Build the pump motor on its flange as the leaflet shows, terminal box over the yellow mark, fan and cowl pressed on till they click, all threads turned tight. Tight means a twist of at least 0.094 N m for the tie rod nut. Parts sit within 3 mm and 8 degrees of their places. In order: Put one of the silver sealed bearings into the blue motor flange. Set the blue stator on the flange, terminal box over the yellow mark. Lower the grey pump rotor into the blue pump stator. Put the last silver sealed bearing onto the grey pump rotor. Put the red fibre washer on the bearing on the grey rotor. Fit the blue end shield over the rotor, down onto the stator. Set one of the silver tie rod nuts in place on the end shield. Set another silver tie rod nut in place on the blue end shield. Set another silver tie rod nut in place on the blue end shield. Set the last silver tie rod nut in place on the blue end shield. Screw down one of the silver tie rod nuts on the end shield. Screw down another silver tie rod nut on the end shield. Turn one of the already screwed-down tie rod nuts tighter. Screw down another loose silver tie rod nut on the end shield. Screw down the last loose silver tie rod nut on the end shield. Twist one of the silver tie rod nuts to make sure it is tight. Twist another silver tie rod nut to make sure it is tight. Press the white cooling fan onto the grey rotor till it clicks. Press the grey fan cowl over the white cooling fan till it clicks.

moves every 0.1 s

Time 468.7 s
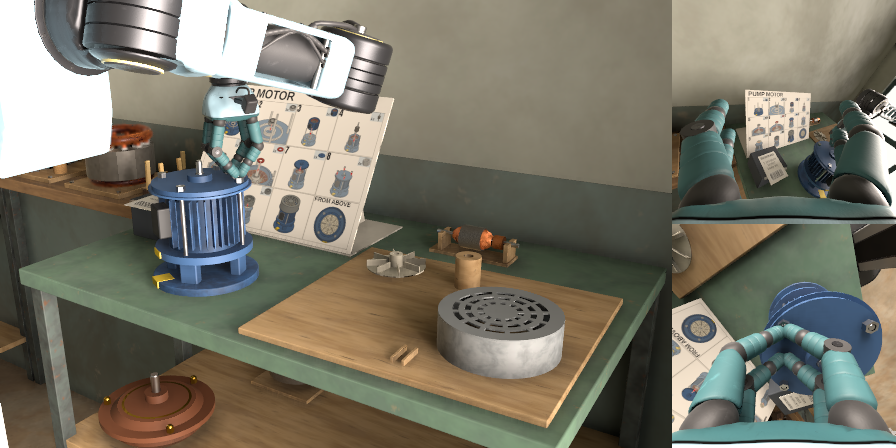C518 R456570533500600499413500450000t517494630i519507630m481505631r481495631e501525473 L369516583593507535535468412112t519566631i519434631m481434631r481566631e327568512

R500497498t501494501i500505501m500507501r500493501
R500494498t501493501i500506501m500506501r500494500
R500492498501501500500t501495501
R500494498t501499500
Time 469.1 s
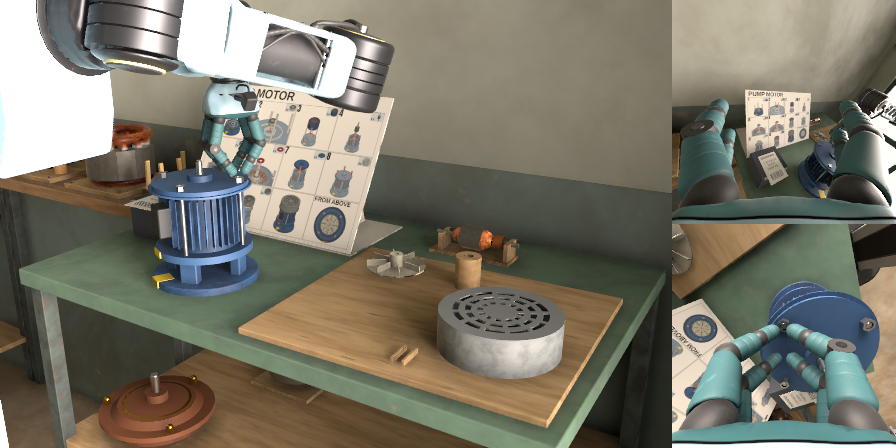C518 R456569533500600500413499451006t518488631i519511631m481510631r481490631e502524472 L369516583593507535535468412112t519566631i519434631m481434631r481566631e326568512

Ri500501500
Rm500501500
hold
hold
R500490498
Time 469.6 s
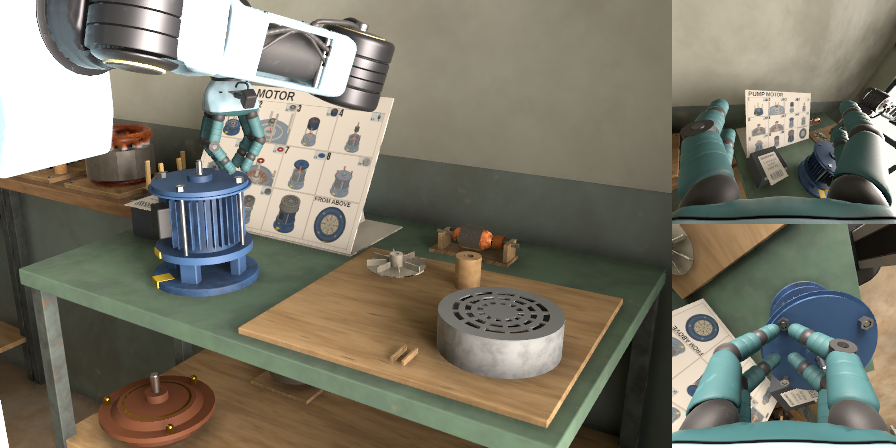C518 R456568533500600500413500451008t518488631i519512631m481512631r481488631e502524472 L369516583593507535535468412112t519566631i519434631m481434631r481566631e326568512

R498480497e501486504
R487475491e501480506
R474477484e499477508
R462485476e496479510
